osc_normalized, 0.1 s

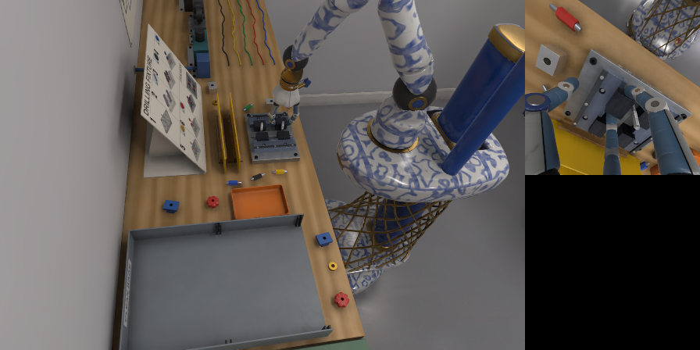R 372 -179 54, 4 -8 -100, 0 100 -8, 64, tips 0 -61 147, 26 14 153, -26 13 153. Base. Camera 650 692 910, -16 -59 -79, -98 17 7

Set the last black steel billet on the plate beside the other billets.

[0.002, 0.000, -0.015, 0.016, 0.017, -0.001, 0.31, 0.000, 0.000, 0.000, 0.000, 0.000, 0.000, 0.000, 0.000, 0.000, 0.000, 0.000, 0.000]
